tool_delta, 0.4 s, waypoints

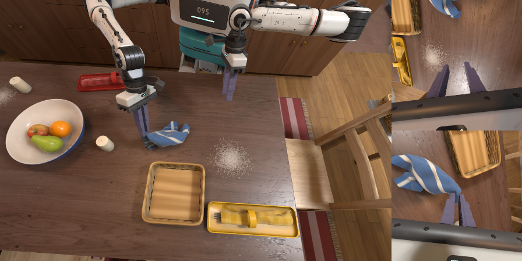R -179 603 279, -2 89 -45, -49 -41 -77, 10. L 132 575 429, -1 94 -35, -13 35 93, 40. Base. Camera 754, 2 90 43, 100 -2 0

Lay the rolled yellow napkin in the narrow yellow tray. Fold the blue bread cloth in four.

R461506556501498507495 L562506544475493478500
